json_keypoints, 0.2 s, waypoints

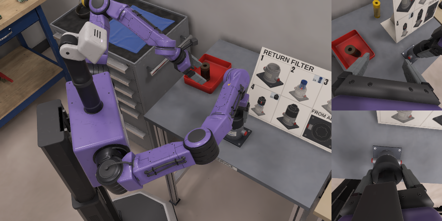R 567 -23 120, 0 0 -100, 79 -62 0, 78. L 491 178 210, 61 -10 -79, -16 -99 0, 94. Base. Camera 183 -887 1269, 8 65 -75, 96 -26 -11
{"right": {"points": [567.4, -22.6, 239.9, 529.0, 7.6, 119.9, 605.9, -52.6, 119.9]}, "left": {"points": [417.4, 189.4, 304.6, 481.7, 121.8, 210.2, 499.5, 233.9, 210.2]}, "base": [0.0, 0.0, 0.000]}

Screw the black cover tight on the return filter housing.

{"right": {"points": [567.6, -22.5, 240.7, 524.8, 11.1, 120.8, 610.4, -55.9, 120.7]}, "left": {"points": [417.5, 189.6, 304.5, 481.8, 121.7, 210.1, 499.7, 234.3, 210.1]}, "base": [-0.1, 0.0, 0.000]}
